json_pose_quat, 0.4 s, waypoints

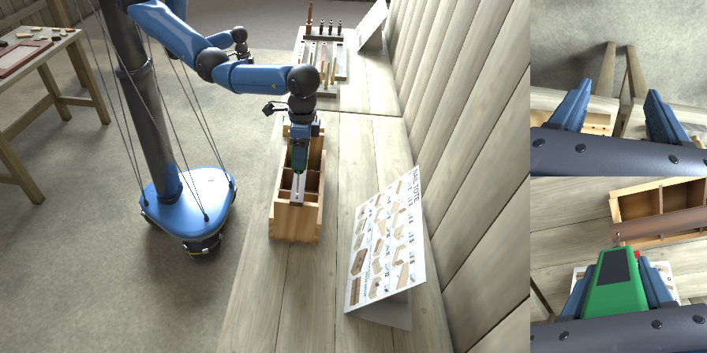R 647 -567 387, 3 -1 -100, 1 100 -1, 46. L 324 238 159, 12 2 -99, 0 100 2, 65. Base. Camera 674 -1278 993, -12 71 -69, 99 17 -1
{"right": {"position": [0.647, -0.567, 0.387], "rotation": [0.016, 0.003, 1.000, -0.004], "gripper": 0.046}, "left": {"position": [0.324, 0.238, 0.159], "rotation": [0.060, -0.001, 0.998, 0.008], "gripper": 0.065}, "base": [0.000, 0.000, 0.000]}

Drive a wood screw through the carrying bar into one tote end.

{"right": {"position": [0.647, -0.567, 0.381], "gripper": 0.036}}
